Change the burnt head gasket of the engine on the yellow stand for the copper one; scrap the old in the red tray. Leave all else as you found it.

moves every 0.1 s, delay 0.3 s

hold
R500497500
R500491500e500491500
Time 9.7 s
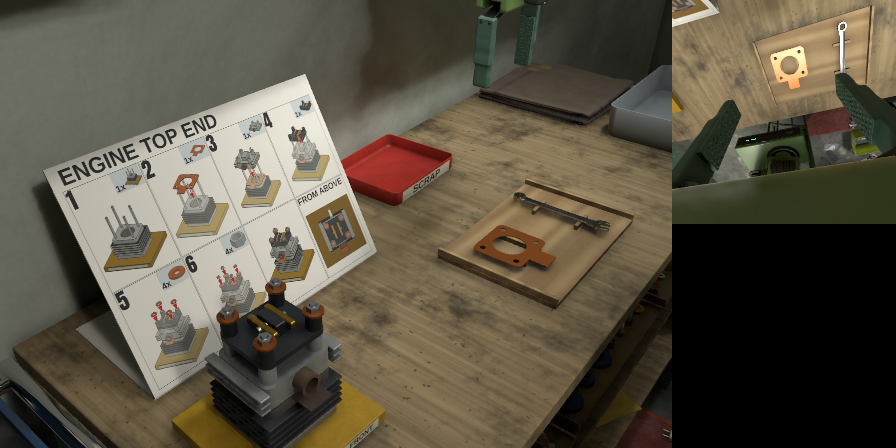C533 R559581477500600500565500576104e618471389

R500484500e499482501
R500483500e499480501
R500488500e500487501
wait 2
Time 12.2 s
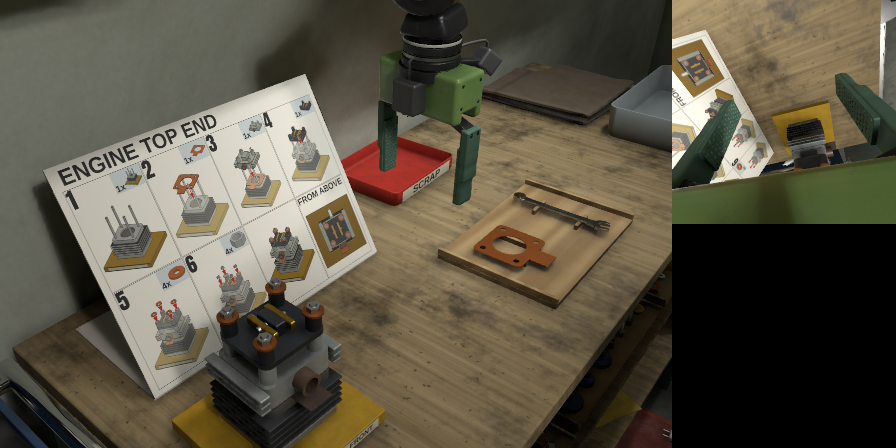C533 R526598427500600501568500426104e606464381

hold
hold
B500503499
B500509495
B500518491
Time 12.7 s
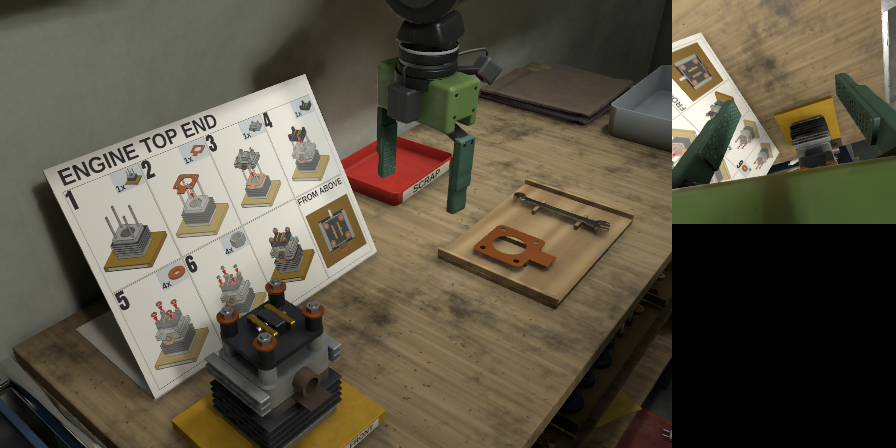C533 R525599426500600500564500423104e605465382

B500527487
B499535482
B499541478
B498548476
B496554473
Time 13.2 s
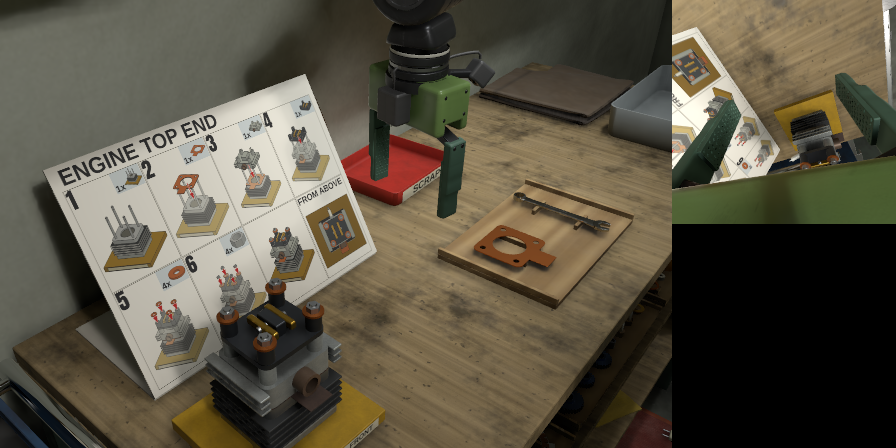C533 R522599423500600500562500421104e601465377

B496559470
B494562468
B492564467
B491566467
B488566467
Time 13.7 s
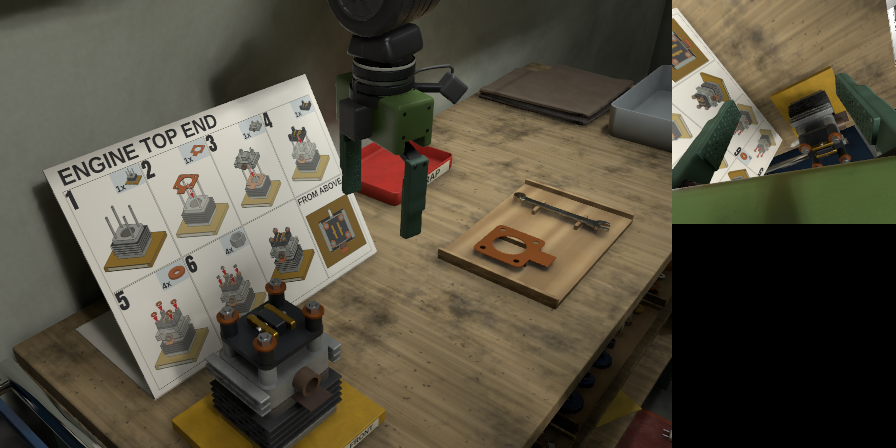C533 R511600413500600500553500415104e586465360

B486565467
B486562467
B485559469
B485555471
B485550474
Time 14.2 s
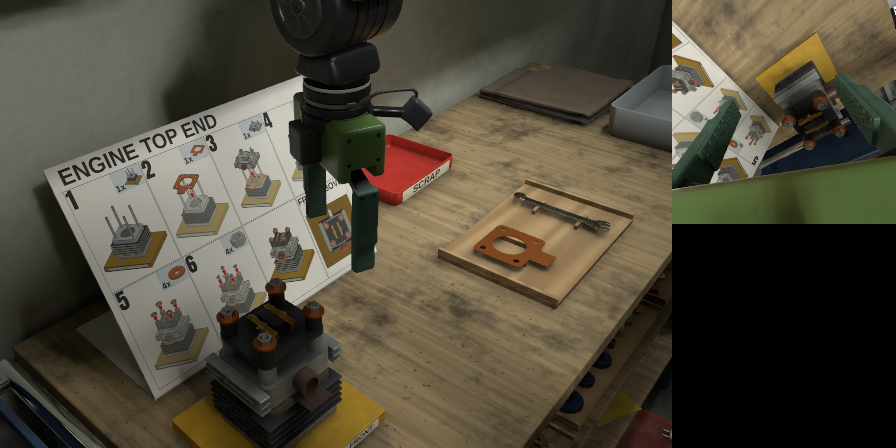C533 R500599398500600500542500409104e567465337

B485543476
B487536480
B489529484
B491522488
B495515492
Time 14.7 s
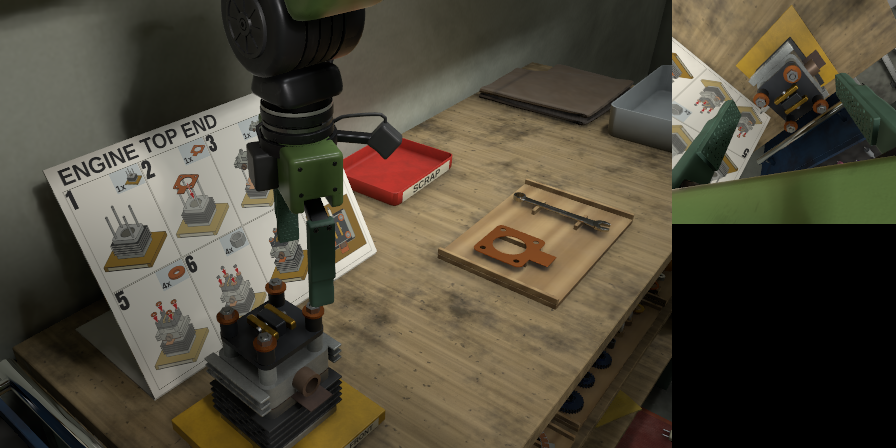C533 R492599386500600500533500406104e551465318

hold
hold
hold
hold
hold
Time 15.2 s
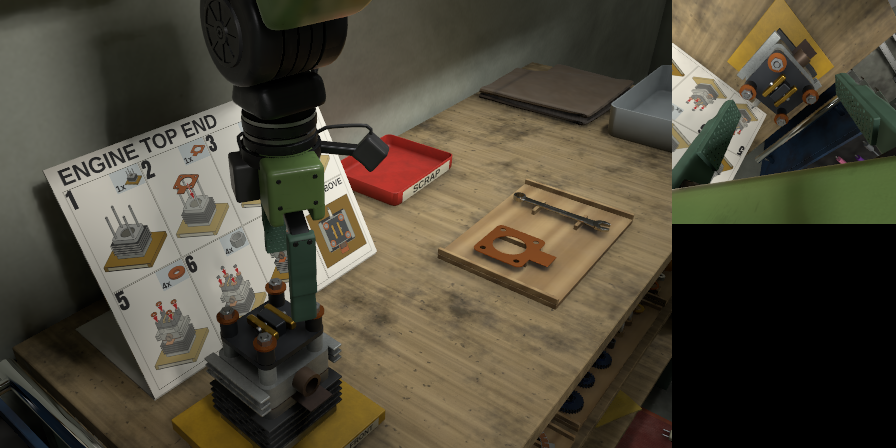C533 R489599382500600500530500405104e545465311

R503507501500500500460
R506514503500501500460
R509519504500501500460
R509520503500500500460
R508520503500500500460
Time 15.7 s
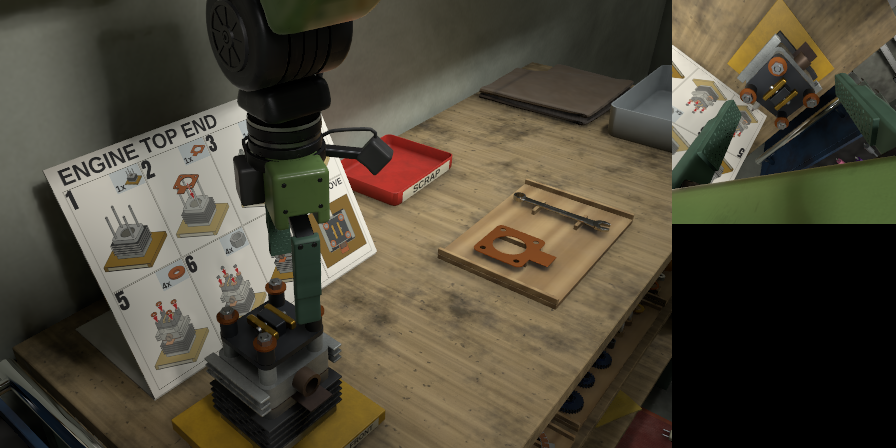C533 R490602383500600500530500404099e545465311

R506518503500501500460
R504515501500501500468
R501513500
R500507500
hold
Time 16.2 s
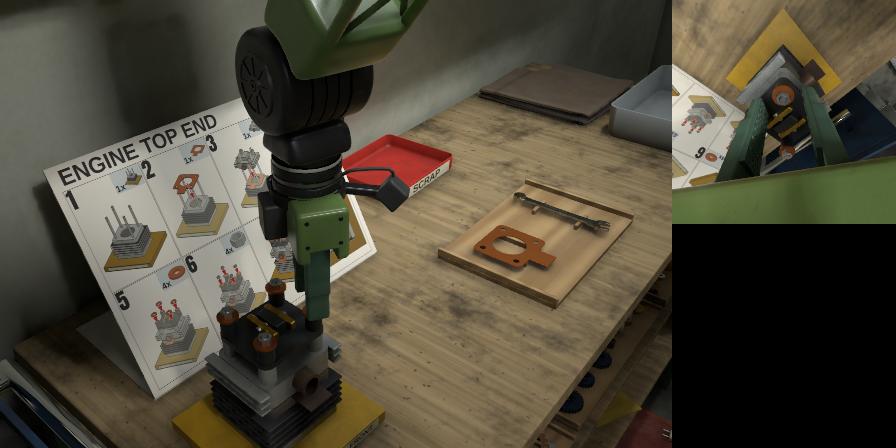C533 R494612384500600499528500404030e542466318

hold
R500500500500500500481
hold
hold
hold
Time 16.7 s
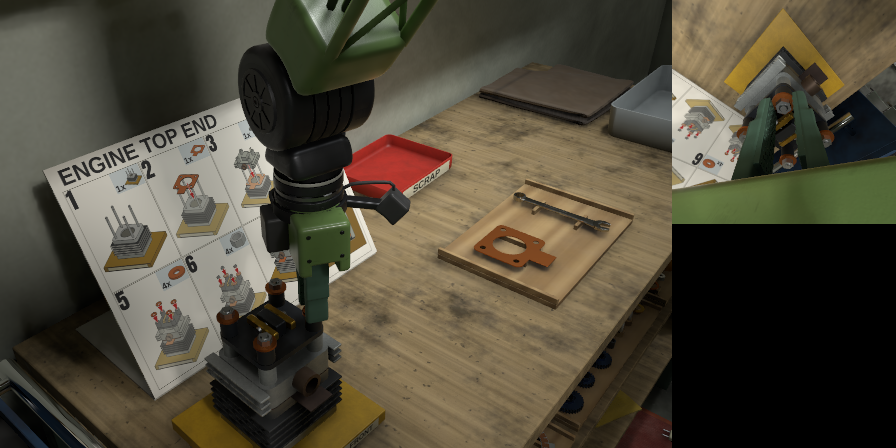C533 R494615384500600500528500404017e540467320

R500500500500491500500
R500500500500474500500
R500500500500463500500
R500500500500460500500
R500500500500460500500
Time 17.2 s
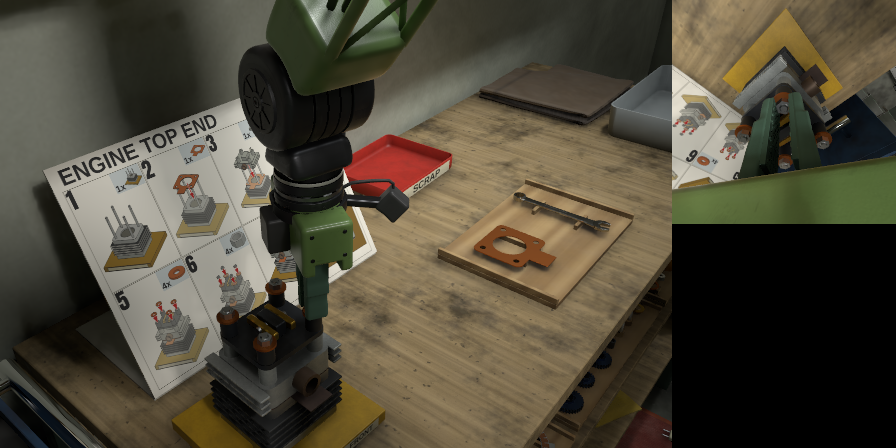C533 R494615385500600500538500408012e540467320

R500500500500460500500
R500500500500459500500
R500500500500459500500
R500500500500460500500
R500500500500460500500
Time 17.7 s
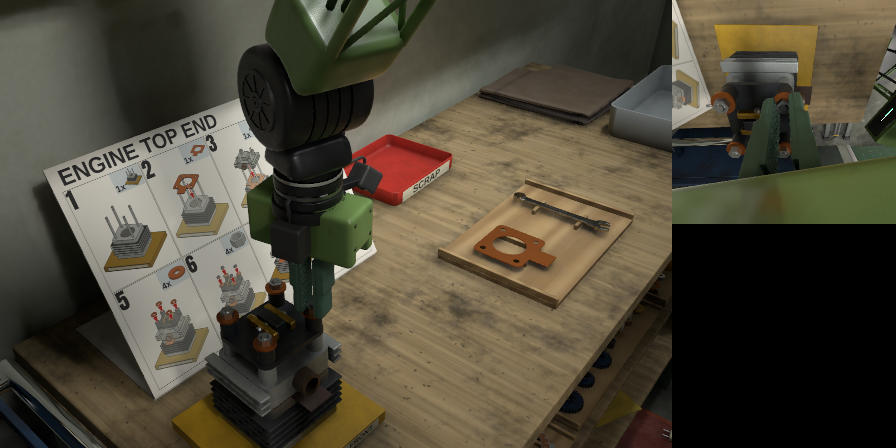C533 R494615385500600500591500460012e540467320

R500500500500460500500
R500500500500460500500
R500500500500460500500
R500500500500460500500
R500500500500460500500
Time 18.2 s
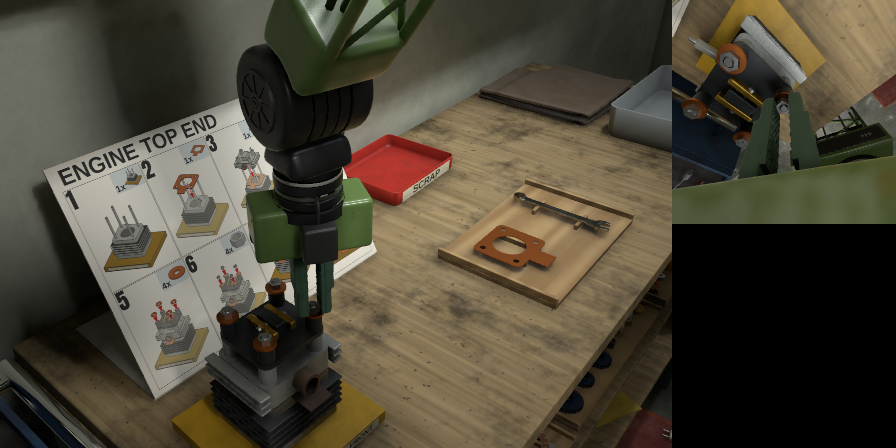C533 R495614385500600500594500535012e540467320

R500500500500459500500
R500500499500459500500
R500500499500460500500
R500500499500460500500
R500500500500460500500
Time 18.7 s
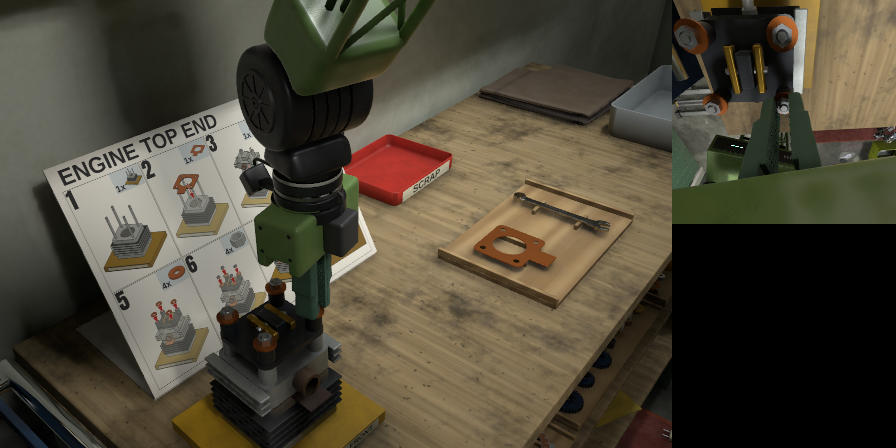C533 R495614385500600500543500590012e540467320

R500500499499460500500
R500500499499460500500
R500500499500460500500
R500500499500460500500
R500500499500459500500
